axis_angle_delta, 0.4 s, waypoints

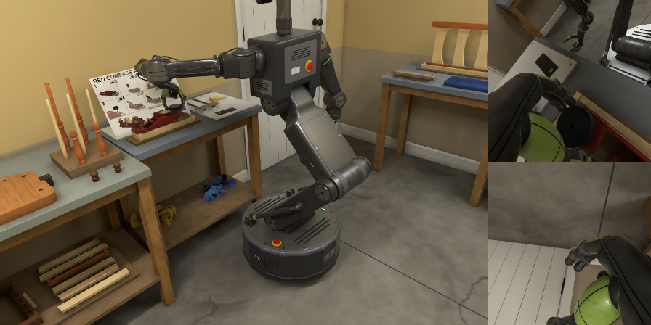R 181 -362 434, 81 -59 4, 15 13 -98, 70, tips 15 5 124, 24 89 125, 6 90 126, -10 40 66, -22 39 60. L 450 311 865, -2 1 -100, 41 91 0, 57, tips 16 -11 125, 24 -83 126, 6 -84 125, -10 -43 56, -22 -42 51. Base. Camera -1034 1173 1443, 67 -57 -48, -68 -73 -7

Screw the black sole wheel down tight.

right position: 0.0 0.0 0.0; rotation: 0.90 -0.43 -0.05 0.1; gripper: 7.0; thumb: 0.0 0.0 0.0; index: 0.0 0.0 0.0; middle: 0.0 0.0 0.0; ring: 0.0 0.0 0.0; little: 0.0 0.0 0.0
left position: -0.3 0.1 -0.1; rotation: 0.01 -0.01 1.00 47.2; gripper: 6.1; thumb: 0.0 0.3 0.0; index: 0.0 -0.2 0.0; middle: 0.0 -0.1 0.0; ring: 0.0 0.2 0.7; little: 0.0 0.2 0.6
base: 0.0 0.0 0.0
